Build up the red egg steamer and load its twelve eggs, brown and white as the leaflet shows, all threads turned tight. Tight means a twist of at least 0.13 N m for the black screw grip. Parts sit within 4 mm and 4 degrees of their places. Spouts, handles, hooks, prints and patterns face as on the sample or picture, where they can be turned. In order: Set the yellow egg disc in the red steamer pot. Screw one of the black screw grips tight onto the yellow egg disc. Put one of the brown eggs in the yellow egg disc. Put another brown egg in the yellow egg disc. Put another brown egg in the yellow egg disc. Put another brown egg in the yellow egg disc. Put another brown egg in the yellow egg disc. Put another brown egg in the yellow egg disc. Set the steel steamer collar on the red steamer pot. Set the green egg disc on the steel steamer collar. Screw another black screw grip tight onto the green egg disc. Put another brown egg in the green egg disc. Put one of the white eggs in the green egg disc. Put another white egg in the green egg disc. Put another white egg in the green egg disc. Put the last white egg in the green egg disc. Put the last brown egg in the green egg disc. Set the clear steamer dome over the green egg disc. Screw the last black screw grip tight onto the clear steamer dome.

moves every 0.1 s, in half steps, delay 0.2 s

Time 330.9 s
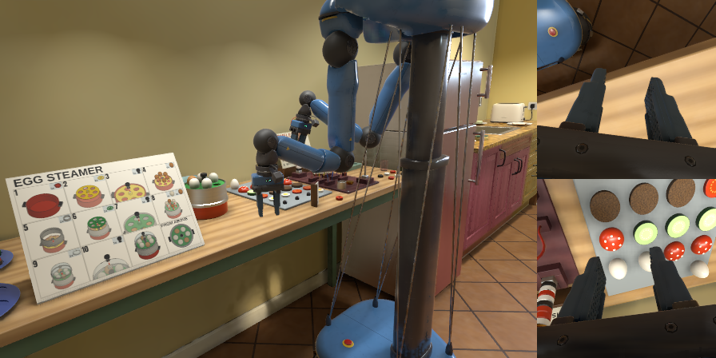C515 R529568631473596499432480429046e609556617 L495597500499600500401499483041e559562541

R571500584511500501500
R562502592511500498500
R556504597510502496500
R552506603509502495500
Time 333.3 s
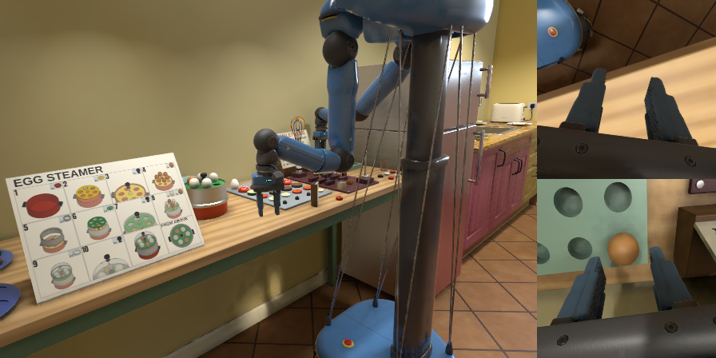C515 R570595738495600494432493427046e609531671 L495597500499600500401499483041e559562541

hold
R500510500
R500522503498500501500
R500530503
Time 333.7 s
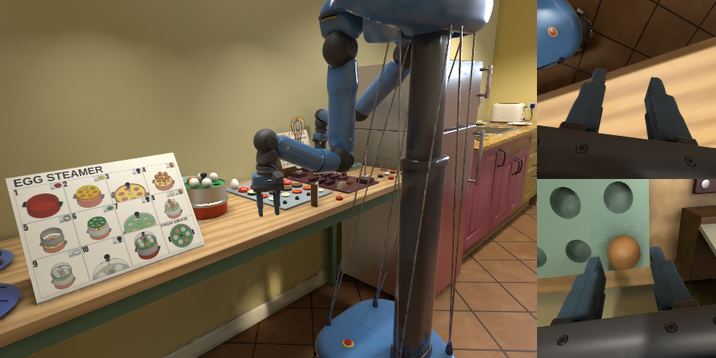C515 R570597738495600495432493427046e609531671 L495597500499600500401499483041e559562541

R500534503500500500495
R500530500
R500518500
R500508500
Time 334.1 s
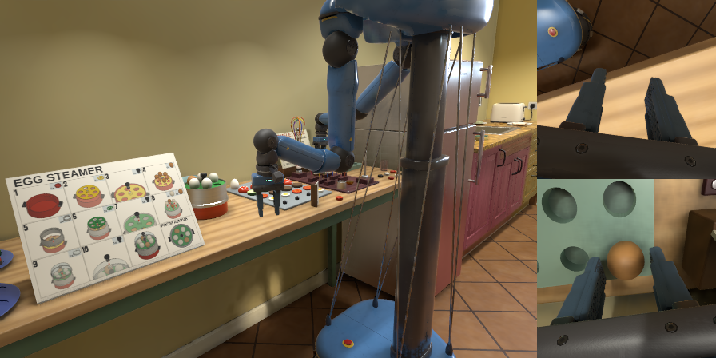C515 R570602739495600494432492427046e609528673 L495597500499600500401499483041e559562541

hold
hold
R502500499500500500492
hold
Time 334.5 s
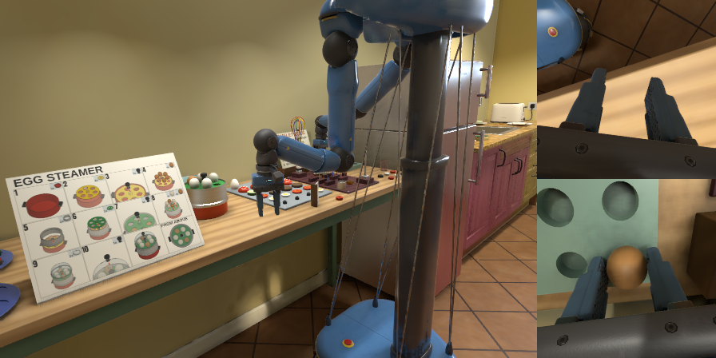C515 R570606739495600494432492427041e608527673 L495597500499600500401499483041e559562541

hold
hold
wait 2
R500484500
R500464497
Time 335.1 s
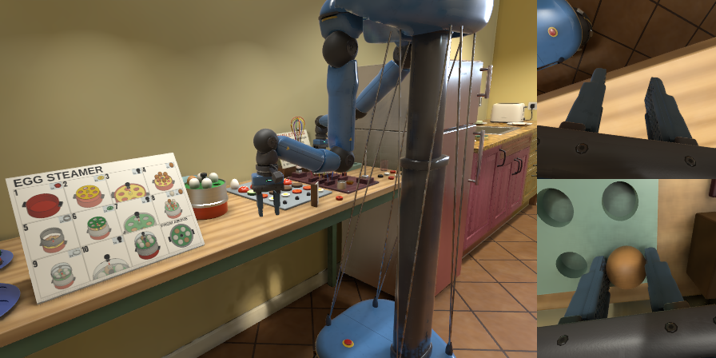C515 R570606739495600494432492427038e608528673 L495597500499600500401499483041e559562541

R499438487500502500500
R503420470500504500500
R507422447500508500500
R509436426500514500500
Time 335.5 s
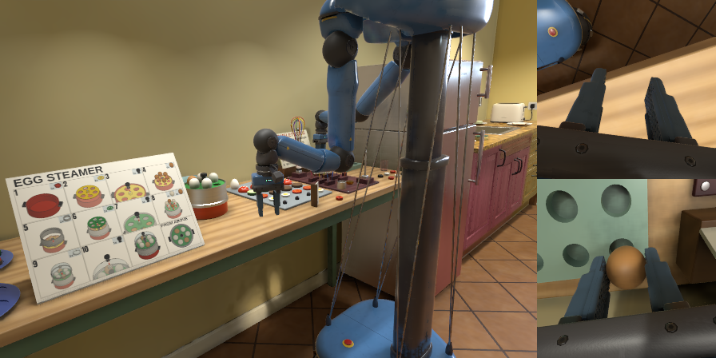C515 R570596737495600495431492428038e610532670 L495597500499600500401499483041e559562541

R512448413501518502500
R512454407504520505500
R511458406512518511500
R512460407520516517500
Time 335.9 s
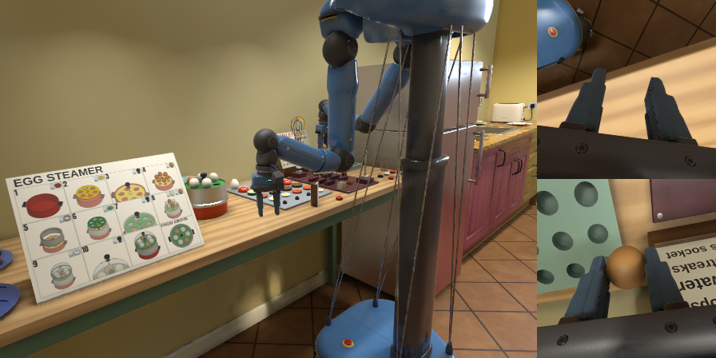C515 R572583723493600497425493434038e614544657 L495597500499600500401499483041e559562541

R511458406521518519500
R505456405517518520500
R498456406513518521500
R492456406510516521500
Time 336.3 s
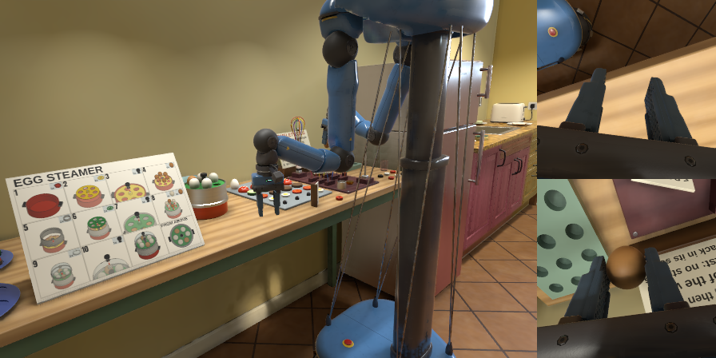C515 R574574702483598512417492444038e623556637 L495597500499600500401499483041e559562541

R485454407506516522500
R478454405501516523500
R467464404494516521500
R457476405489516518500
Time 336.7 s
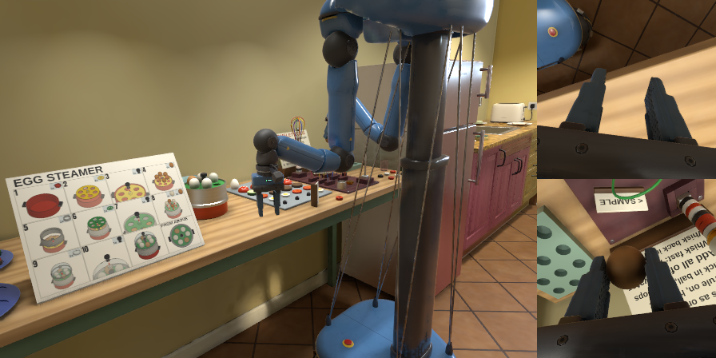C515 R572562678468592524412481456038e631561621 L495597500499600500401499483041e559562541

R447488406483516514500
R437500409481514511500
R433508410478514508500
R431512412477514504500
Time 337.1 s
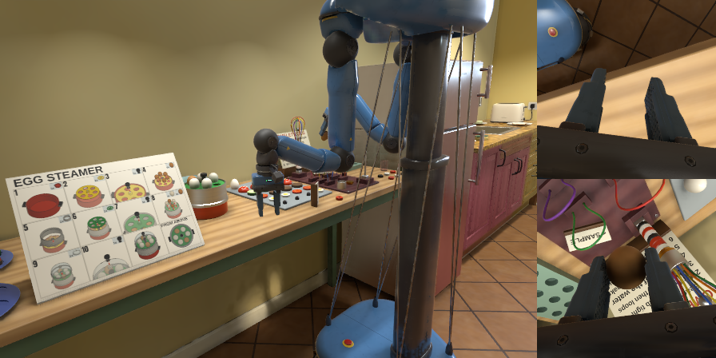C515 R563558657460589521411467470038e633562615 L495597500499600500401499483041e560562541

R428512414479514503500
R427510415480516501500
R423510421482516497500
R417510429482516494500
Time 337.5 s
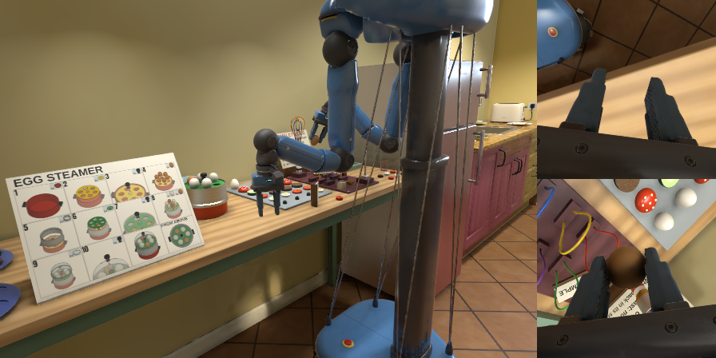C515 R548560638460591511409461486038e628561614 L495597500499600500401499483041e559562541

R409508438483516493500
R405508445486516491500
R403508449488518486500
R406508452491518484500
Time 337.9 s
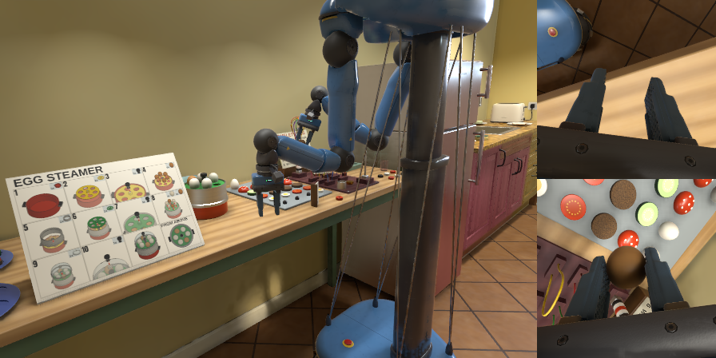C515 R529562623466594505406466502038e614558613 L495597500499600500401499483041e560562541

R407508454493516480500
R411506455493516477500
R430504465496512480500
R455502478498508486500
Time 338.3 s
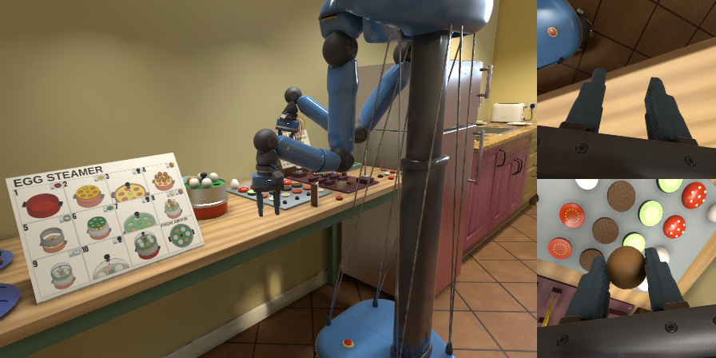C515 R509565613481598502403481516038e593548611 L495597500499600500401499483041e560562541

R478500490499504493500
R495498497500502497500
hold
hold
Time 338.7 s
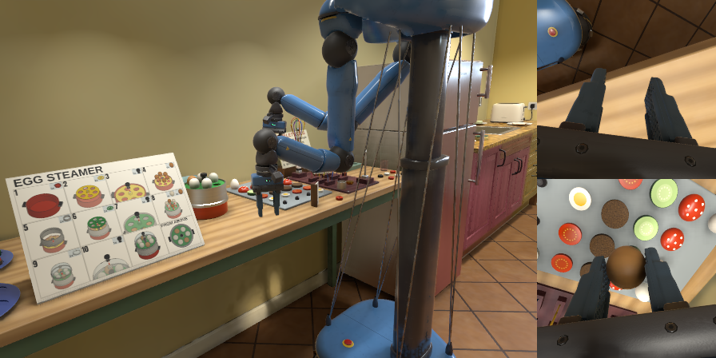C515 R500565609491600502403490522038e580539609 L495597500499600500401499483041e559562541

hold
B500503500
B500508500
B499515500
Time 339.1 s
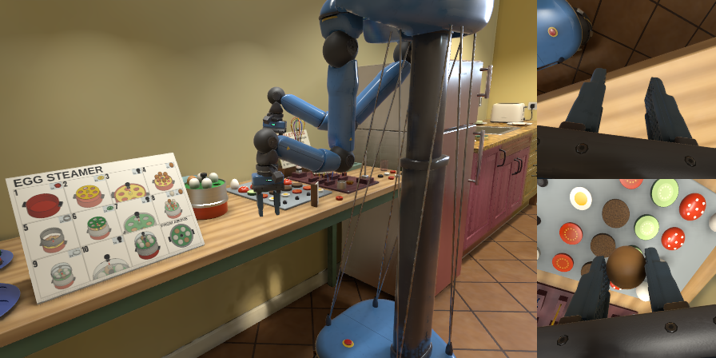C515 R501565609491600502403490522038e579538609 L495597500499600500401499483041e560562541

B499522500
B499528500
B499534501
B498538501
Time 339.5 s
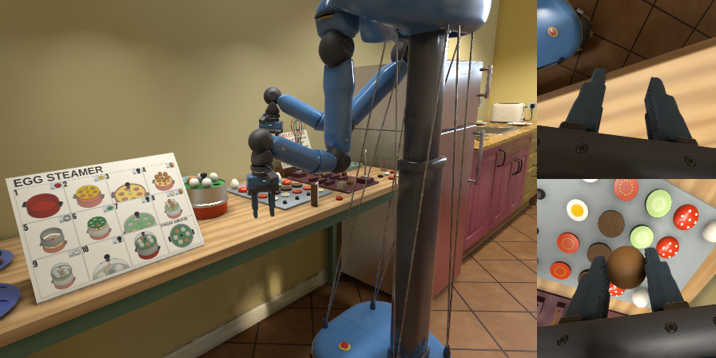C515 R495565604490600502403490522038e575538604 L490596495499600500401499483041e555562537

B498542500
B498544500
B499546500
B499547500
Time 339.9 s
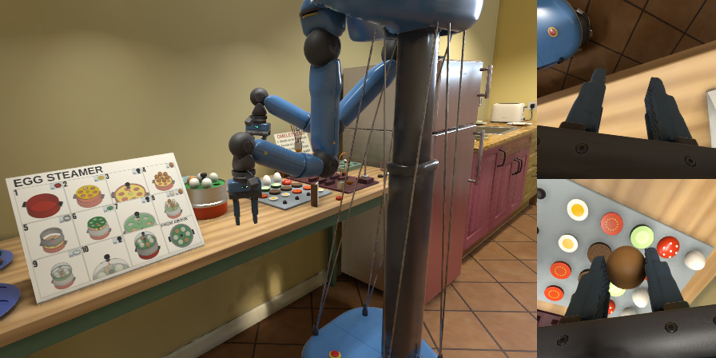C515 R482565592491600502403490522038e563538593 L476597483499600500401499483041e543562525

B498548500
B498547501
B498545501
B498543501
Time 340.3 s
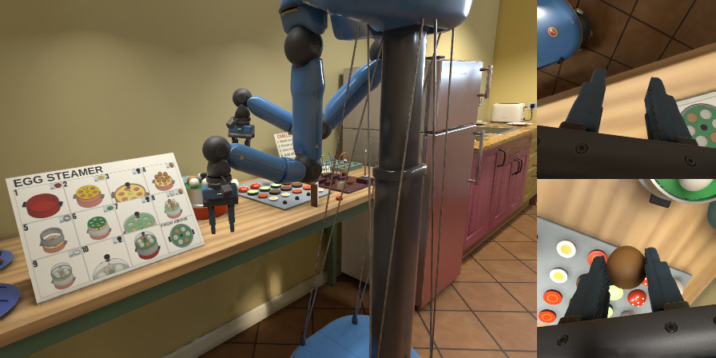C515 R466565577491600502403491522038e547538579 L460597468499600500401499483041e527562511

B498539500
B499534500
B499529500
B499523500
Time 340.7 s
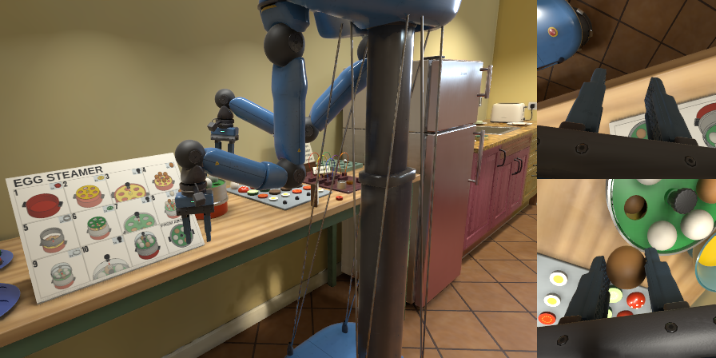C515 R452565564491600502403491522038e532538566 L446597455499600500402499483041e513562498

B499517500
B500510500
B500504500
hold
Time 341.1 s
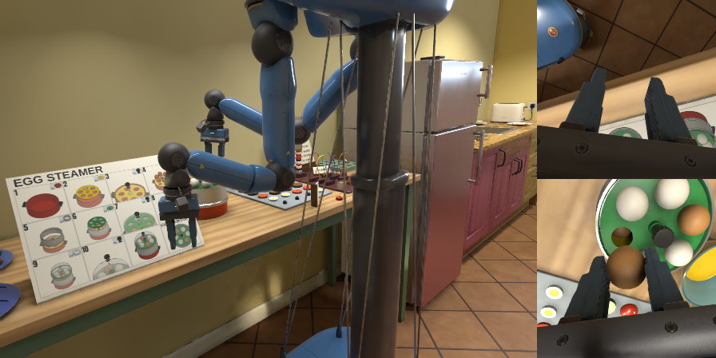C515 R445565557491600502403491522038e524538558 L439597449500600500402500483041e505562490

hold
hold
hold
hold
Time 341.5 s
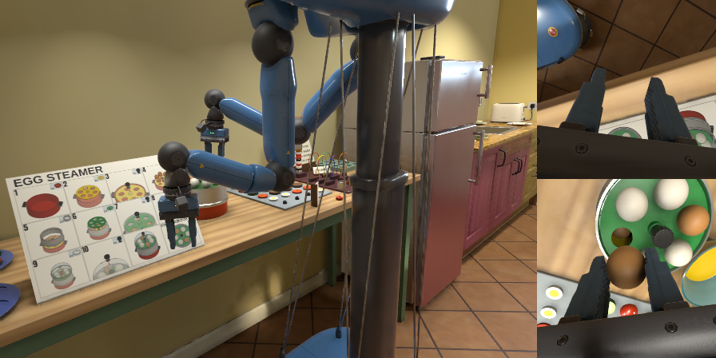C515 R445565558491600502403490522038e524538558 L440596449499600500402499483041e504562490

R497514500500502497500
R498530504500502494500
R500548506499502493500
R501560504499502493500
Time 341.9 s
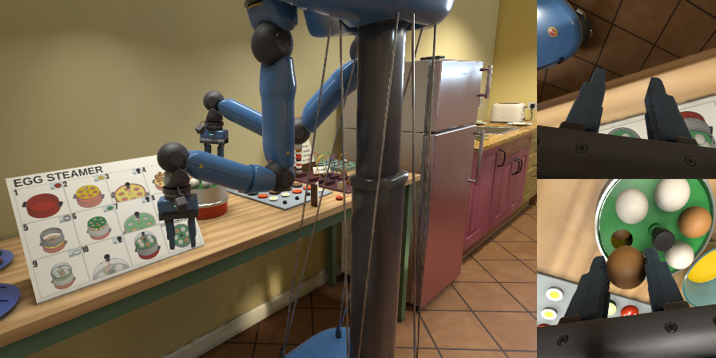C515 R444567558492600502403492522038e524538558 L439597449499600500402499483041e504562490

R503556500
R502546499
R502532499
R502522499500502500510
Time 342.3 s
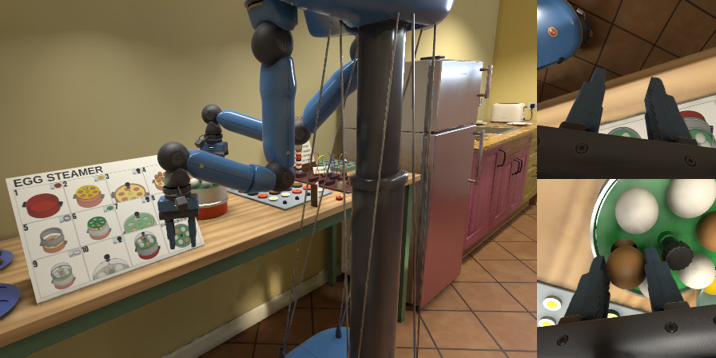C515 R445578558497600502403496523038e524539558 L439597449499600500402499483041e504562490

R500510500500502500504
R500502500
hold
hold
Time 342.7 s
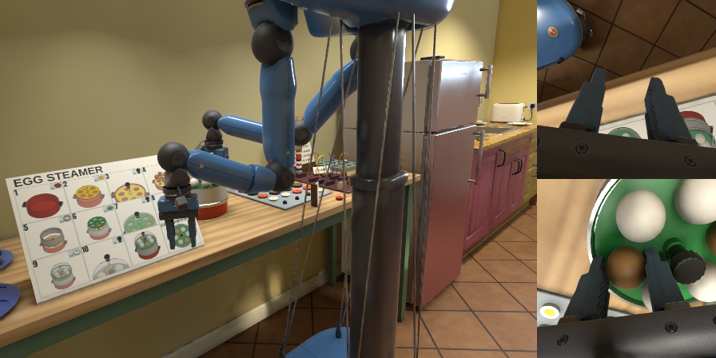C515 R445584558497600502403496524046e525540558 L439597449499600500402499483041e504562490

hold
hold
hold
hold
hold
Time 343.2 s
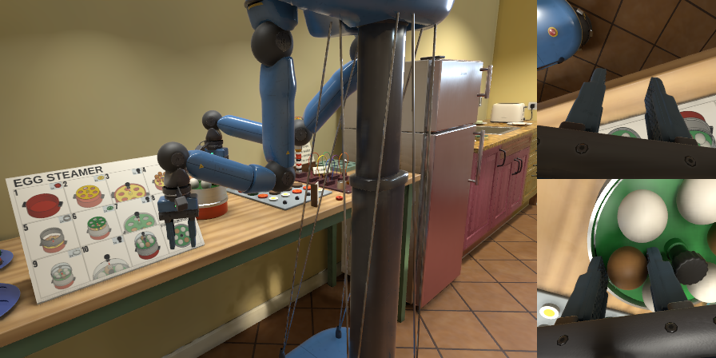C515 R445584558497600502403496524042e525540558 L439597449499600500402499483041e504562490

hold
R501500502
hold
hold
